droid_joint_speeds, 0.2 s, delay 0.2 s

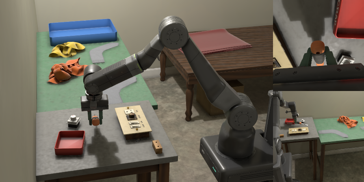R joints 11 46 70 -6 63 -94, 617 -197 60, 0 -10 -100, 100 -7 0, 32. Torso joints 385. Base. Camera 758 1290 960, -19 -87 -45, -98 22 -1

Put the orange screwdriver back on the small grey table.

[-0.01, 0.07, 0.06, -0.01, -0.13, 0.03, 0.75, 0.000, 0.000, 0.000, 0.00]
